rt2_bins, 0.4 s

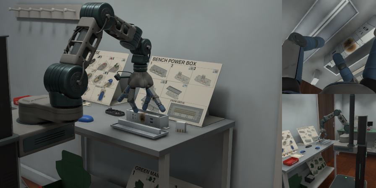R 474 -161 93, 1 1 -100, 100 -9 1, 32, tips 0 -25 158, 124 0 138, 0 25 157, -124 0 138. Base. Camera -899 -1204 523, 78 59 -21, 60 -80 0

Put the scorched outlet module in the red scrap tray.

0 159 151 126 127 130 128 205 128 128 128 128 128 128 128 128 128 128 128 128 128 128 128
